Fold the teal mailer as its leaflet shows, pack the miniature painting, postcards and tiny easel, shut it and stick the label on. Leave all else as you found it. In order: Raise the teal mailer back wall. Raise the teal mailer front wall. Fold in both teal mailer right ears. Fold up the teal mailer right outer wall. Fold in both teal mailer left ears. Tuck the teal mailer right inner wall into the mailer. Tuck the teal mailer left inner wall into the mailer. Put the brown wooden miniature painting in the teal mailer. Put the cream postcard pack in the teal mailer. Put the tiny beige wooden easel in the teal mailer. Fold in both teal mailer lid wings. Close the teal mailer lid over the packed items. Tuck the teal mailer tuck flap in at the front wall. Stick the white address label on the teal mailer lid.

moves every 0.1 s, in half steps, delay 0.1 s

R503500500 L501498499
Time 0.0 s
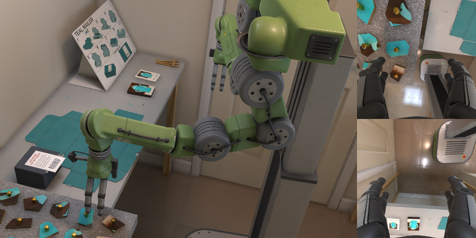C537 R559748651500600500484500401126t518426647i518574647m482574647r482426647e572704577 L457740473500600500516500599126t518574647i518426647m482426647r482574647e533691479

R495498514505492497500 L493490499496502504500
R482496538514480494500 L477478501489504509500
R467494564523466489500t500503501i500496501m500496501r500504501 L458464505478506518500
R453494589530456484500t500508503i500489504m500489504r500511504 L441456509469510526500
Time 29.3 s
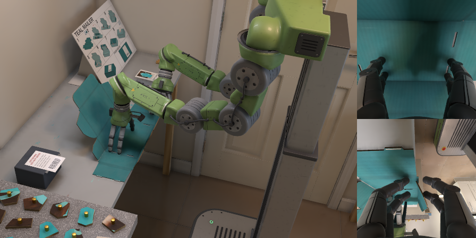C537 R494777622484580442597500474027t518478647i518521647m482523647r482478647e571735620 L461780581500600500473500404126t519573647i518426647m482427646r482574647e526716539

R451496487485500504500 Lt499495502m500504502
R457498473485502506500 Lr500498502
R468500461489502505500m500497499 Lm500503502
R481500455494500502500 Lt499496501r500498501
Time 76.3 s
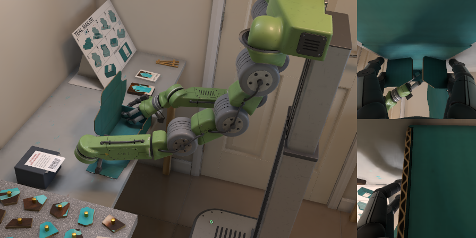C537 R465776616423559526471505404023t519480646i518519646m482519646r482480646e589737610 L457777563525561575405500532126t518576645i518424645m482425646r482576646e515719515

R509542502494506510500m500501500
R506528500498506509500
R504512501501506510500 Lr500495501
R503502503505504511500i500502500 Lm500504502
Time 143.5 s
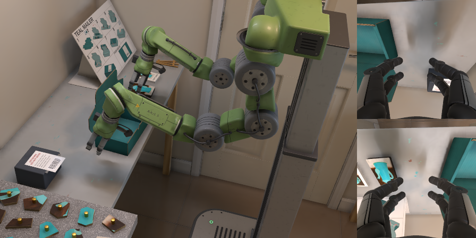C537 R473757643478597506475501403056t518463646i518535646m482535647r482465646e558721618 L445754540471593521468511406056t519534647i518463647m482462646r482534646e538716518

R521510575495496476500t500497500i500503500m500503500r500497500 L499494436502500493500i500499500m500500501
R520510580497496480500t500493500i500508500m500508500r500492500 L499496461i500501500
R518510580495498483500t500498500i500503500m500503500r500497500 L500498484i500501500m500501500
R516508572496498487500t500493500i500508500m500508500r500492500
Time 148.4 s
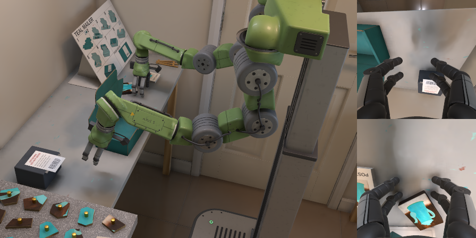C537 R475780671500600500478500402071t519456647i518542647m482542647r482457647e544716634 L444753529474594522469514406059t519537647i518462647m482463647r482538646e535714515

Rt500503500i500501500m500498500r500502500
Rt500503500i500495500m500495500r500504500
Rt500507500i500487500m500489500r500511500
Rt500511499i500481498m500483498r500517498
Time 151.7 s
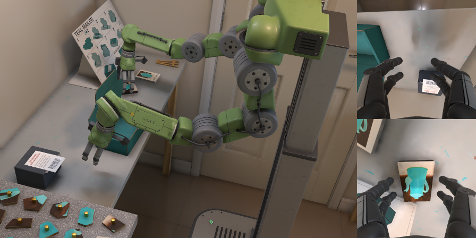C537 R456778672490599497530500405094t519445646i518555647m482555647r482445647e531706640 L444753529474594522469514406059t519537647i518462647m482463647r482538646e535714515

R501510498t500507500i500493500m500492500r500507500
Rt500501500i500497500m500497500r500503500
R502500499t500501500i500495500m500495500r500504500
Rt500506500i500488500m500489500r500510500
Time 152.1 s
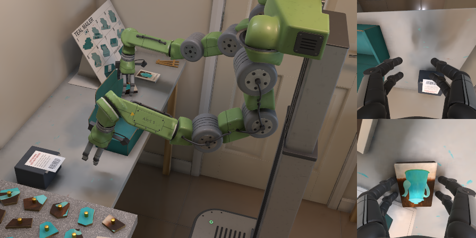C537 R456780672490599496531500405086t519450647i518553647m482550647r482449647e530705640 L444753529474594522469514406059t519537647i518462647m482463647r482538646e535714515

Rt500511500i500482500m500484500r500515500
Rt500512500i500481500m500483499r500517499
Rt500511499i500483499m500483498r500516498
Ri500486499
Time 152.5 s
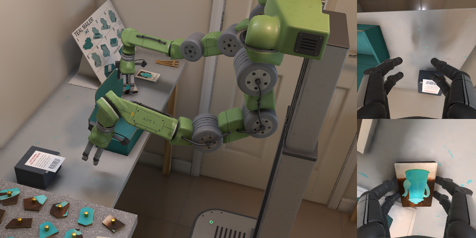C537 R456780672490599496531499405072t519456647i518544647m482543647r482456647e530705640 L444753529474594522469514406059t519537647i518462647m482463647r482538646e535714515

Rm500483498
hold
Rm500482498
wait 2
R506482500
R507462502
R509440502
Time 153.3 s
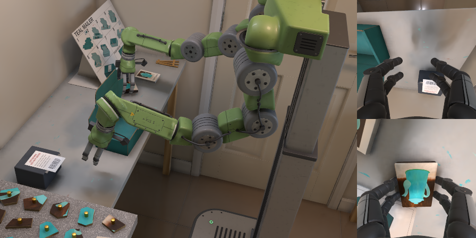C537 R456778672490599497531500405071t519457646i518544647m482543647r482456647e531706640 L444753529474594522469514406059t519537647i518462647m482463647r482538646e535714515

R513432501e510502497
R516442498e510504497
R516462491e509506495
R522480473500504500500
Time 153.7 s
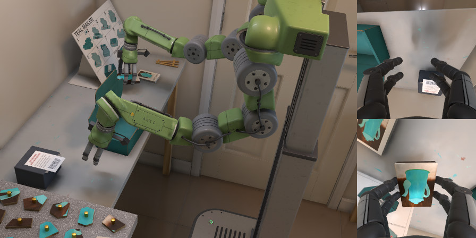C537 R459765672490599497530500405071t519457646i518544647m482543647r482456647e533707639 L444753529474594522469514406059t519537647i518462647m482463647r482538646e535715515

R529490455499510498500
R535492438499514498500
R536492430500514500500
R537492425499516498500
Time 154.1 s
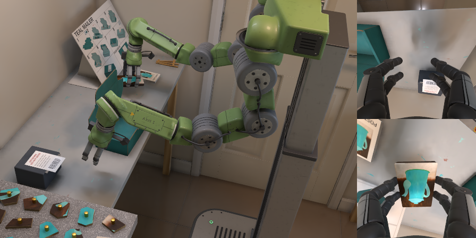C537 R465763662490599498523501403071t519457646i518544647m482543647r482456647e540712633 L444753529475594522469514406059t519537647i518462647m482463647r482538646e535714515

R539488423498516499500
R540484420498518499500
R539484416499522498500
R532486414499522498500
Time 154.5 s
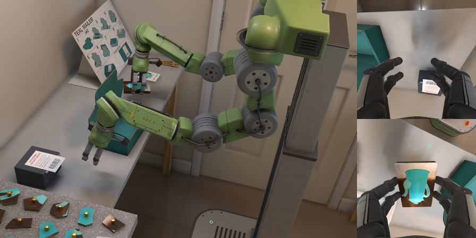C537 R473760645490599499510500400071t519457646i518544647m482543647r482456647e549718623 L444753529474594522469514406059t519537647i518462647m482463647r482538646e535714515

R522488415498522499500
R510492416498522501500
R504496416500522500500
R496498418499522498500
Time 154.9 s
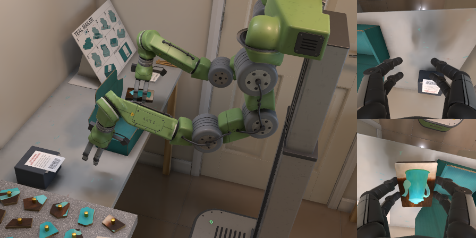C537 R477758625489599502491501400071t519457646i518544647m482543647r482456647e557718614 L444753529474594522469514406059t519537647i518462647m482463647r482538646e535714515

R490498418498520499500
R478498415498518501500
R469500411498516501500
R461502411498514501500e458490468 Le498498501
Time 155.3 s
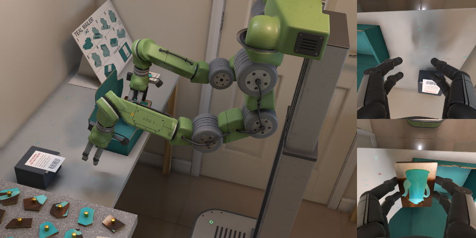C537 R473758608490599503478501402071t519457646i518544647m482543647r482456647e554717609 L444753529474594522469514406059t519537647i518462647m482463647r482538646e535714515

R457500412499512502500
R464500429501510502500
R475500449498506501500
R489498474498504501500
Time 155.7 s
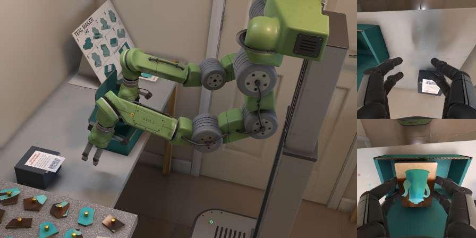C537 R464759591491599504470501405071t519457646i518544647m482543647r482456647e546713602 L444753529474594522469514406059t519537647i518462647m482463647r482538646e535714515

hold
R502498501
hold
R502500501
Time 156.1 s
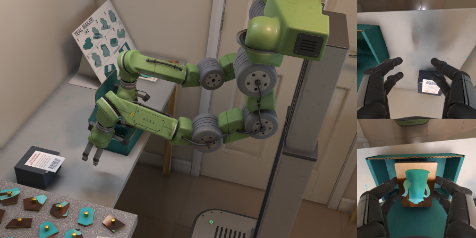C537 R463759589490599503468500405071t519457646i518544647m482543647r482456647e544712601 L444753529474594522468514406059t519537647i518462647m482463647r482538646e535714515

R503512503
R501530504500498500500
R502546506
R500554506
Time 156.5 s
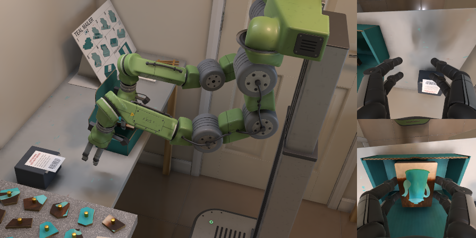C537 R463764589491599503469500405071t519457646i518544647m482543647r482456647e544713601 L444753529474594522469514406059t519537647i518462647m482463647r482538646e535714515

R500552506
R499542504
R497532503
R495528504
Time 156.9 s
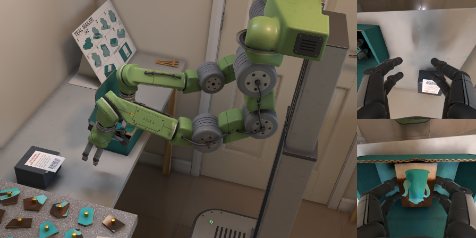C537 R462774590491600503469500405071t519457646i518544647m482543647r482456647e544717602 L444753529474594522469514406059t519537647i518462647m482463647r482538646e535714515

R495522504
R496516501
R499510502
R501504502t500507499i500489499m500487498r500512499
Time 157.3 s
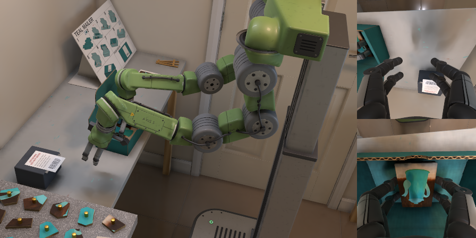C537 R461779591491600503469500405071t519457646i518544647m482543647r482456647e543717602 L444753529474594522469514406059t519537647i518462647m482463647r482538646e535714515

R502502501t500502500i500496500m500495500r500504500
Rt500499500i500501500m500501500r500499500
Rt500499500i500502500m500501500r500499500
Rt500499500i500503500m500502500r500499500
Rt500498500i500503500m500503500r500498500
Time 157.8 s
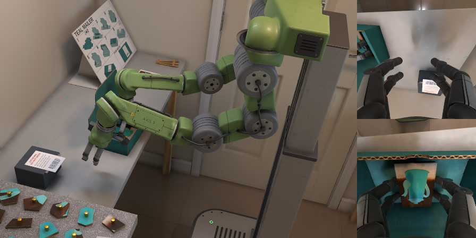C537 R461779591490599503469500405075t519454646i518545646m482545647r482454647e543717602 L444753529474594522468514406059t519537647i518462647m482463647r482538646e535714515

Rt500494500i500507500m500506500r500495500
Ri500508500r500495500
Rt500497500i500509500
Ri500508500
Rt500499500i500507500m500502500
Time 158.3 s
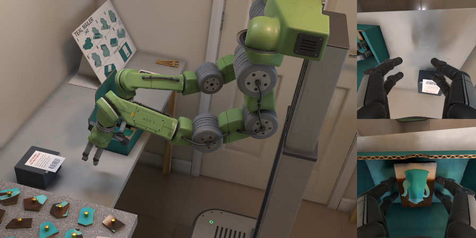C537 R461779591490599503469500405086t519449646i518551646m482550647r482449647e543718602 L444753529474594522469514406059t519537647i518462647m482463647r482538646e535714515

Rt500494500i500512500m500506500r500494500
Ri500511500m500506500
Ri500509500
hold
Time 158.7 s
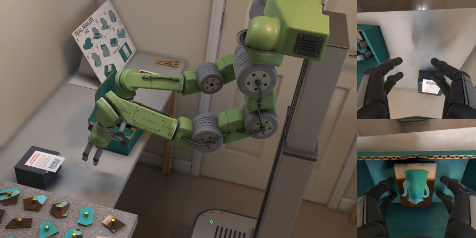C537 R461779591490599503469500405102t519444647i518561647m482556647r482444647e543718602 L444753529474594522469514406059t519537647i518462647m482463647r482538646e535714515

hold
Ri500500499
Ri500498500
Ri500497500
Ri500496500
hold
Rt500501500i500496501m500498500r500502500
Rt499500500i500496501m500501500r500499500
Ri500495501m500501500r500499500
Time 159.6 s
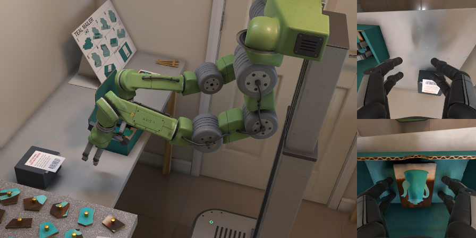C537 R461779591490599503469500405101t519443646i518560646m482556647r482444647e543718602 L444753529474594522469514406059t519537647i518462647m482463647r482538646e535714515

R503498503
Ri500495501
Rt501500500
R502500501i500496500
hold
R502486501
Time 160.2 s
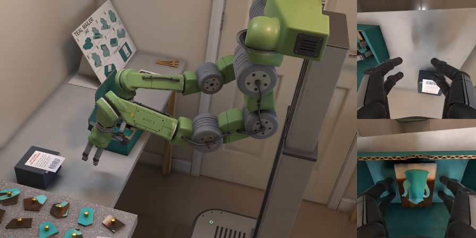C537 R461779591490599503469500405097t519443646i518556647m482557647r482443647e543718602 L444753529474594522469514406059t519537647i518462647m482463647r482538646e535714515

R502462501
R500438500i500501500
R500420500i500502500
R504424505i500503500
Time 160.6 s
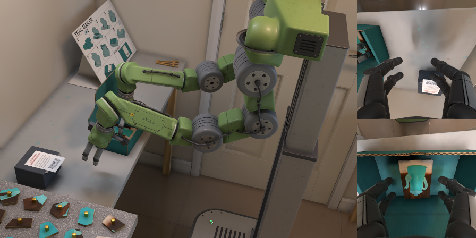C537 R461770591490599503469500405095t519443646i518555647m482557647r482443647e543716602 L444753529474594522468514406059t519537647i518462647m482463647r482538646e535714515

R506448515
R512466536
R519474561
R526480584499500498500
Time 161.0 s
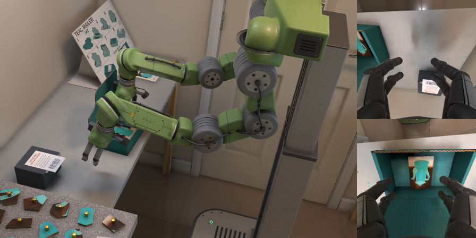C537 R462759597490599503469500405098t519443646i518557647m482557647r482443647e543712603 L444753529474594522468514406059t519537647i518462647m482463647r482538646e535714515

R531486597e517510537 Le498498501
R532490599499500496500e515510537
R528494594
R525496591
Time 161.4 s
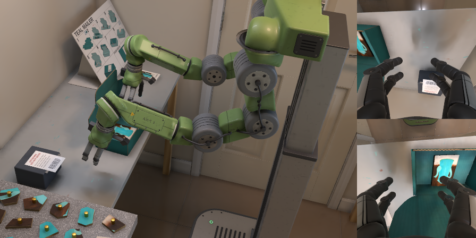C537 R468756617492600502469500405098t519443646i518557647m482557647r482443647e548714611 L444753529474594522468514406059t519537647i518462647m482463647r482538646e535714515

R525500591501502496500
R524500593
R522500594499502496500
R522500594
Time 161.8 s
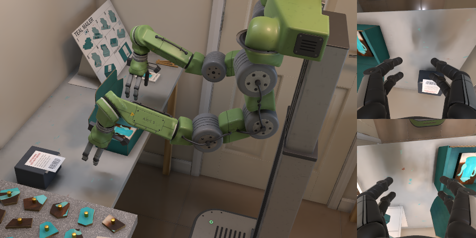C537 R473757637494600502469500405098t519443646i518557647m482557647r482443647e550714618 L444753529474594522468514406059t519537647i518462647m482463647r482538646e535714515

R521500596499500498500
R521504598501500498500
R519504597501500496500
R518504595
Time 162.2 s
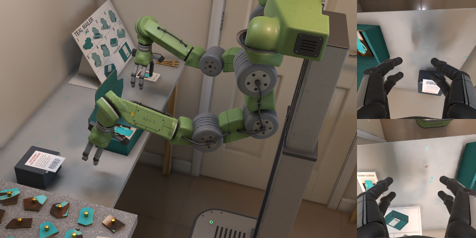C537 R477757658496600501468500405098t519443646i518557647m482557647r482443647e549713626 L444753529474594522468514406059t519537647i518462647m482463647r482538646e535714515

R518504593499502498500
R516506595
R518506601501502498500
R518506603
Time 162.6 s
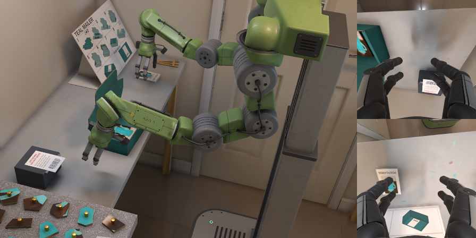C537 R481759679498600499468499405098t519443646i518557647m482557647r482443647e546710637 L444753529474594522468514406059t519537647i518462647m482463647r482538646e535714515

R517504599502500499500
R515504583502500499500
R510502559
R506500536
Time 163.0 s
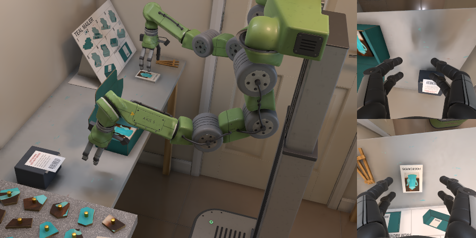C537 R484760700500600499467499406098t519443646i518557647m482557647r482443647e543705649 L444753530474594522468514406059t519537647i518462647m482463647r482538646e535714515

hold
R502498499
hold
hold
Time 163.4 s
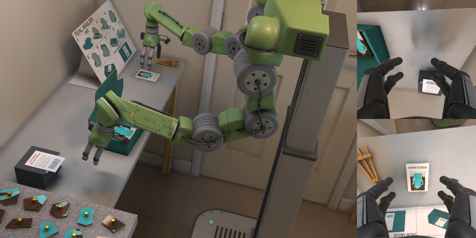C537 R484761703500600500467500406098t519443646i518557647m482557647r482443647e542704651 L444753529474594522469514406059t519537647i518462647m482463647r482538646e535714515

hold
hold
R501498496
hold
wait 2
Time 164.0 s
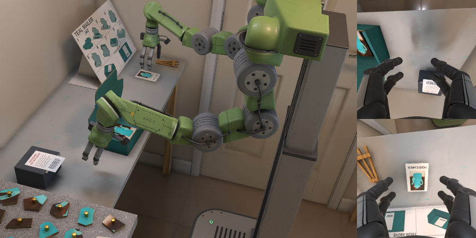C537 R484761702500600500467500406098t519443646i518557647m482557647r482443647e542704651 L444753529474594522468514406059t519537647i518462647m482463647r482538646e535714515

R497510497
R493526498
R491542498
R487550499
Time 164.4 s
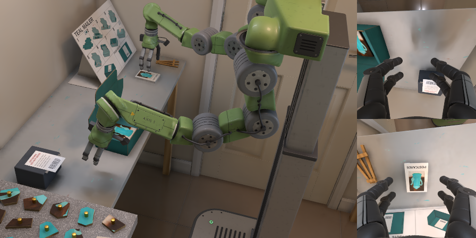C537 R483765702500600500467500406098t519443646i518557647m482557647r482443647e541705651 L444753529474594522468514406059t519537647i518462647m482463647r482538646e535714515

R491550498
R495540497t500501500i500499500m500498500r500502500e496500501 Le494506500
R501534498t500504500i500495500m500495500r500504500
R503530497t500503500i500498500m500498500r500501500
